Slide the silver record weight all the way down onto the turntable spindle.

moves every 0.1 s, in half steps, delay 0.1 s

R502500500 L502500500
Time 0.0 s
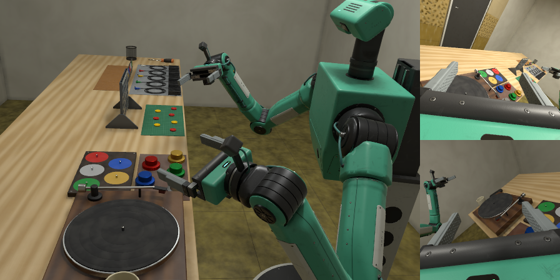C526 R492594570457511410415528544110e572657644 L493584411426507567563470572110e586655385

L501504508498500498500
L500512520494500496496
L499524542491500491500
L495536566485500485497
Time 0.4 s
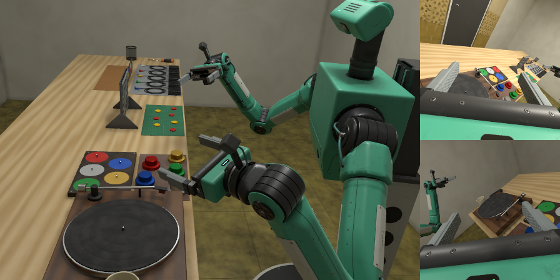C526 R492594570457511410415528544110e572657644 L493585414427510567562470572106e587655385

L493546584480500480500
L493552592478502476497
L492556596478502476500
L492554598476502476497
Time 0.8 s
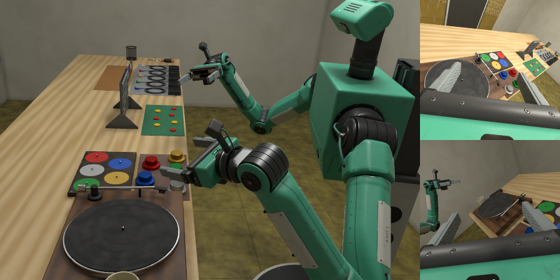C526 R492594570457511410415528544110e572657644 L491595431430530565558472576100e588649380

L492554598476500476500e469426463
L492552596476500476497e452420470
L492552594478500476500e435428483
L495552588478500476500e413464513
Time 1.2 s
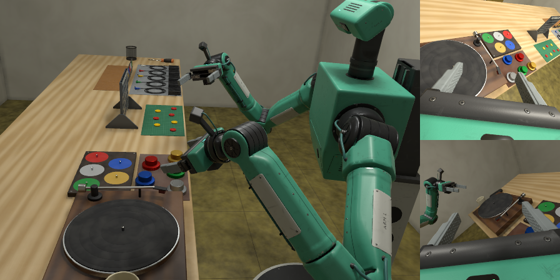C526 R492594570457511410415528544110e572657644 L488607452438553558554475580094e582634373

L495552590478500476497e392500543
L492552594478502476500e380516566
L492552596478502476496
L494552594478502476500
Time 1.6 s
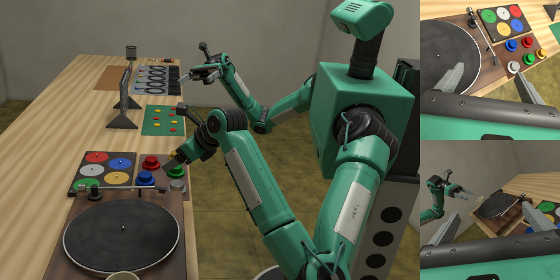C526 R492594569457511410415528544110e572657644 L487618471449571548551480584087e561631380

L496550594476500476497
L496550594476500476500
L494550596476502476497
L494550594478502476500e419476588
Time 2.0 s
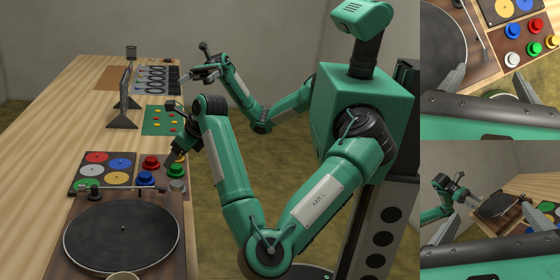C526 R492594570457511410415528544110e572657644 L485628491463586535549486586081e539633399

L496550592478502476500e426448570
L497552588478500476500e431432565
L495560582478500476497e440446575
L496570576478500476500e451464578
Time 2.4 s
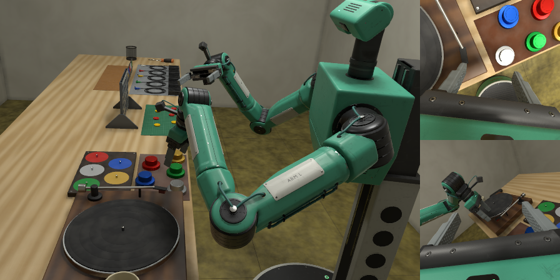C526 R492594570457511410415528544110e572657644 L484639510480596519547492588078e523625416

R502502500 L499574566480502478500e461478579
L499572558482502480500e470488578
L500562546483500483500e477486562
L502542530489500489500e484484545
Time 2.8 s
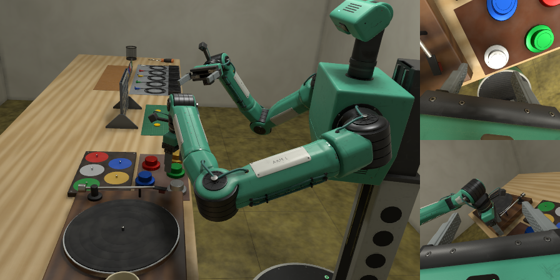C526 R492594570457511410415528544110e572657644 L484654523496600504548499588078e514619432

L501522516495500494500e492492523
L502510506
R502500498
L502500498
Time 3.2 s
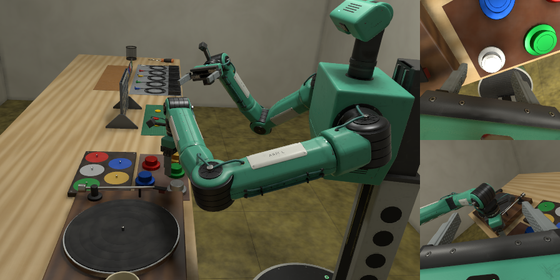C526 R492594570457511410415528544110e572657644 L483659526500600500547500588078e512617439

hold
L504510498
L506526500
L510544501500502500495
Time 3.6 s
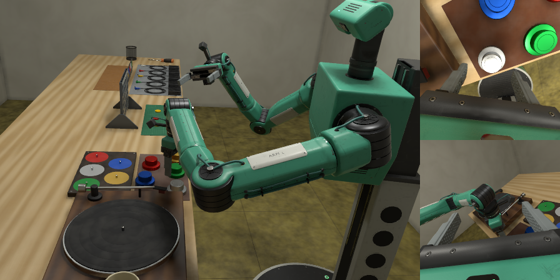C526 R492594570457511410415528544110e572657644 L484660526500600500547500588078e512618438

L514558501
L512562499502502502494
L508550499
L504538498
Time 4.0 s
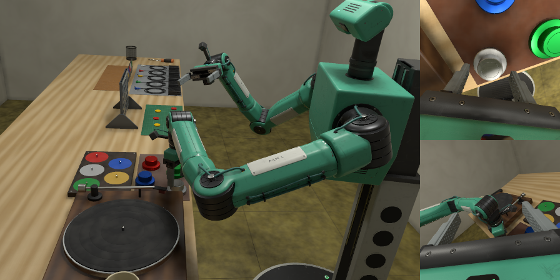C526 R492594570457511410415528544110e572657644 L486671527500600501549500587070e514623438

L502528500
L502518500
L502508500500500500500
L502502498500500500497
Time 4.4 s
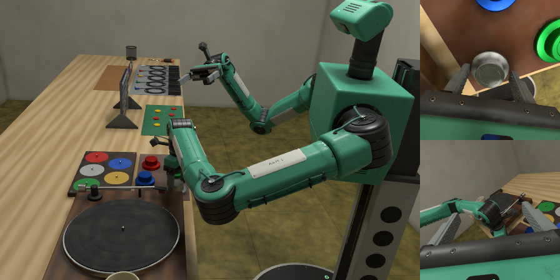C526 R492594570457511410415528544110e572657644 L486676527499600501549500587070e515626437

hold
L500500498500500500460
L500500500500500500460
L502500500500500500460
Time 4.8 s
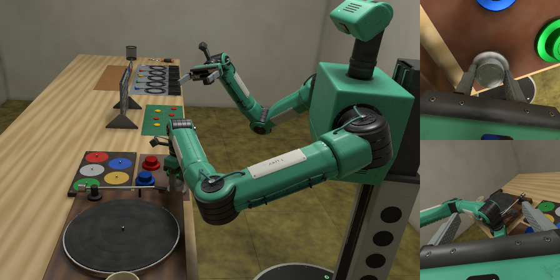C526 R492594570457511410415528544110e572657644 L486676527500600501549500587047e515626437

L502500500500500500490
L502500500500500500490
L502500500500500500490
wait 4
L500488500
L502474500
L500450500
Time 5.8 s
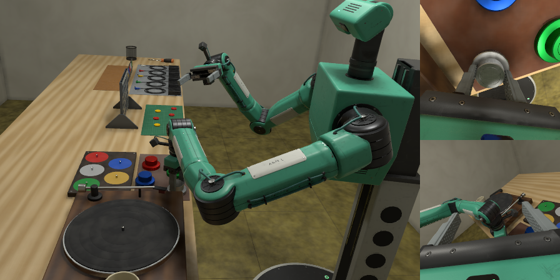C526 R492594570457511410415528544110e572657644 L486676527500600500549500587047e515626438

L502430496
L499410490500496500500
L495402482500490500500
L492400469502484500500e490432473
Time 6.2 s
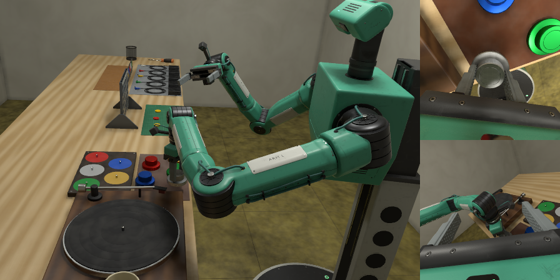C526 R492594570457511410415528544110e572657644 L486663526500600500548500588047e513620437

L489406459502482500500e493426465
L485422443500480502500e502430450
L482446430500480500500e511444441
L475468414500480500500e519464433
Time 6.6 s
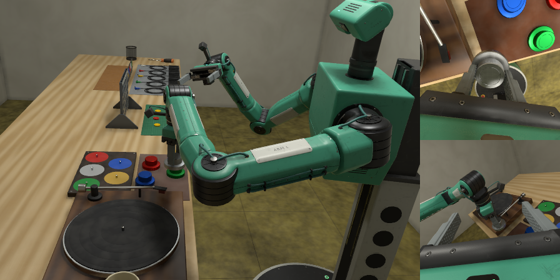C526 R492594570457511410415528544110e572657644 L483645518500600501537500593047e512607430

L472488401500480500500e528486428
L470496395500478500500e532490428
L470498395500478500500
L470498397500480502500
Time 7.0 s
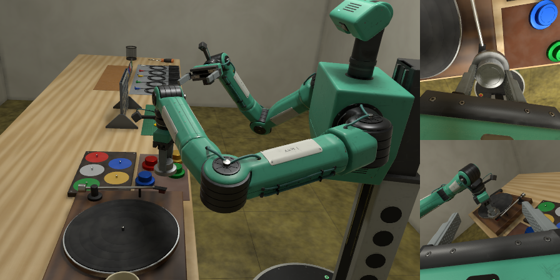C526 R492594570457511410415528544110e572657644 L477642498500600501522499598047e517602415

L470498397500480502500
L470500397498478500500
L472504399498478500500
L473512408500482500500
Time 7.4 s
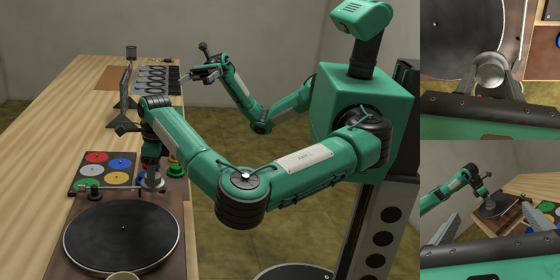C526 R492594570457511410415528544110e572657644 L470642477499600500507500600047e525601402

L477516416500484500500
L483512438500488500500
L491506463500492502500
L497502486500496502500
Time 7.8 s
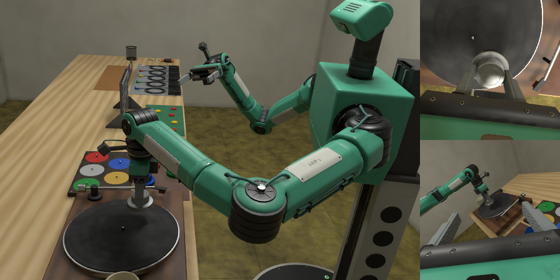C526 R492594569457511410415528544110e572657644 L465646459500600500495500600047e531602394

hold
hold
hold
hold
hold
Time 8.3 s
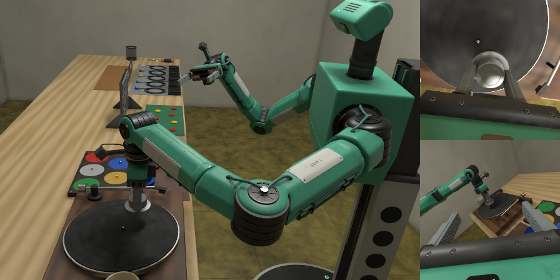C526 R492594570457511410415528544110e572657644 L464646457499600500493500600047e532602393

L506494500
hold
hold
hold
L495502494
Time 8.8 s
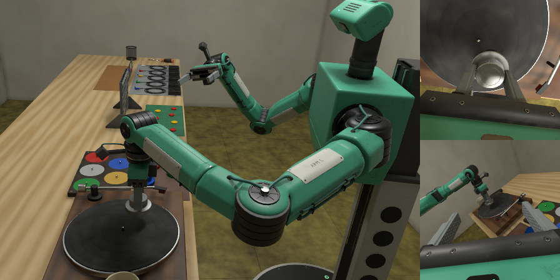C526 R492594570457511410415528544110e572657644 L464646457499600500493500600047e532602393

L485508485
L474514474
L469518467
L471520467
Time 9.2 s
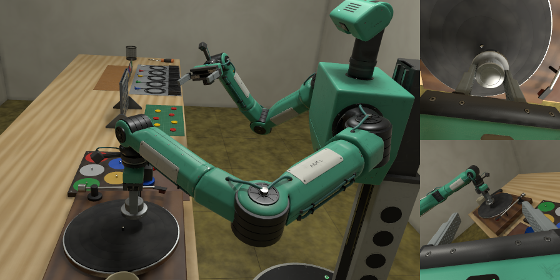C526 R492594570457511410415528544110e572657644 L461648455499600500493500600047e532603394

L476518474
L487512487
L496508496
hold
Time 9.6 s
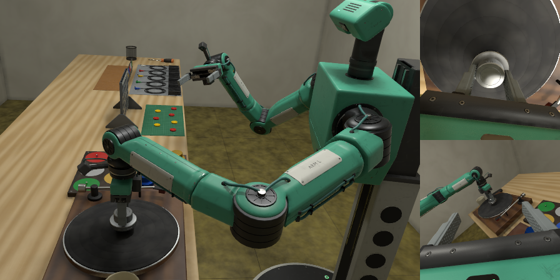C526 R492594570457511410415528544110e572657644 L456653449499600500493500600047e532604394

hold
hold
L504498500
L504504500
L504508500
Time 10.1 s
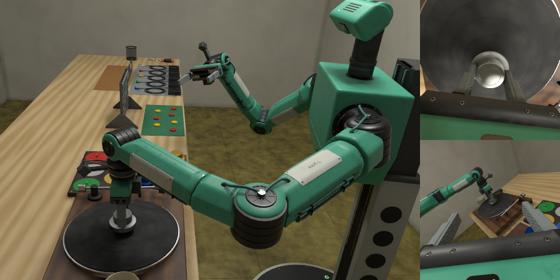C526 R492594570457511410415528544110e572657644 L456654449499600500493500600047e532605394

L502508500
L502506500
L502508500
L504510500
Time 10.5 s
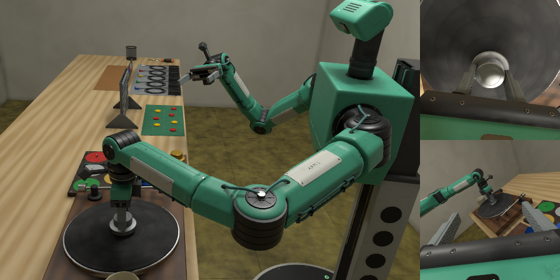C526 R492594570457511410415528544110e572657644 L456656449499600500493500600047e532605394

L504510500
L504506500
L504506500
L504508500
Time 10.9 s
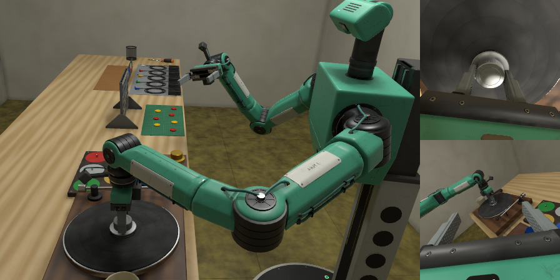C526 R492594570457511410415528544110e572657644 L456658449499600500493500600047e532606394

L504510500
L504514500
L504518500
L502496500500500500500
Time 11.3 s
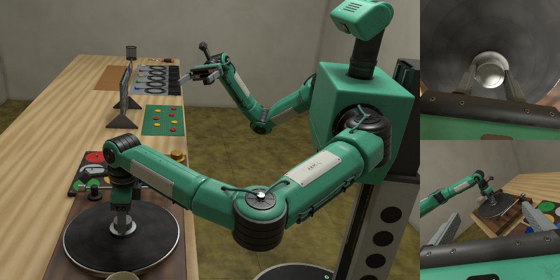C526 R492594570457511410415528544110e572657644 L456659449499600500493500600047e532606394

hold
hold
hold
hold
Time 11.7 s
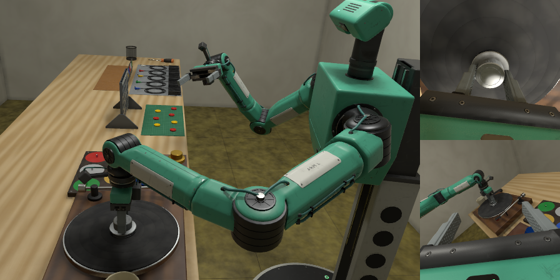C526 R492594570457511410415528544110e572657644 L456659449499600500493500600047e532606394

L502502500500500500523
hold
hold
hold
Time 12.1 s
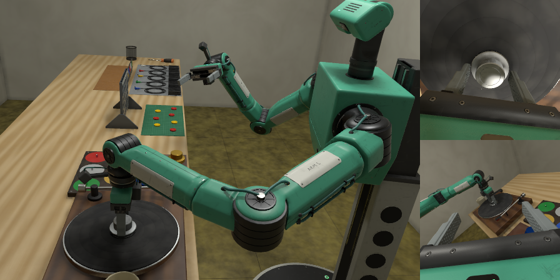C526 R492594570457511410415528544110e572657644 L456659449499600500493500600070e532606394

L502498500
L502488500
L502476500
L504456500500500502500
L510440501500500506500
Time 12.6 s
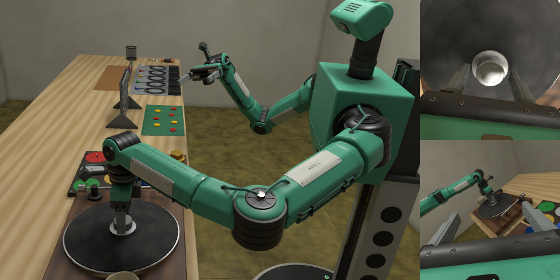C526 R492594570457511410415528544110e572657644 L456655449499600500493500600070e532605394

L518428501499500514500
L526424502498500520500
L532422501498500526500
L532428503498500526500
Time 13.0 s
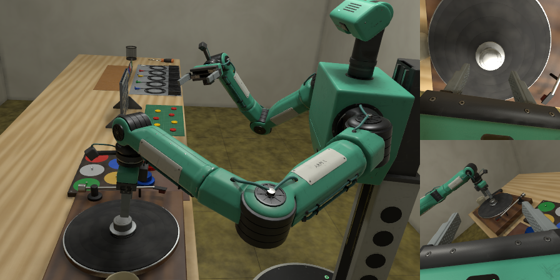C526 R492594570457511410415528544110e572657644 L459640449488599499493500600070e537599388

L526446502498500520500
L516466501499500512500
L508484501
hold
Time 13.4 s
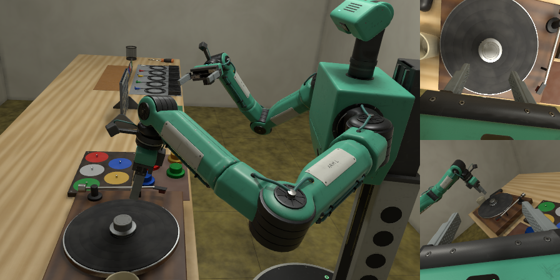C526 R492594570457511410415528544110e572657644 L464630449475597498493500600070e540597385

hold
hold
hold
L502502500
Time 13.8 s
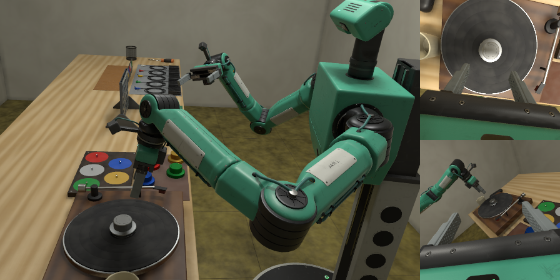C526 R492594570457511410415528544110e572657644 L464630450475597498493500600070e540597385

hold
hold
hold
hold
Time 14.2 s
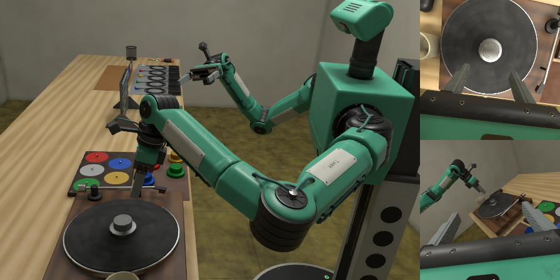C526 R492594570457511410415528544110e572657644 L464630450475597498493500600070e540597385

done
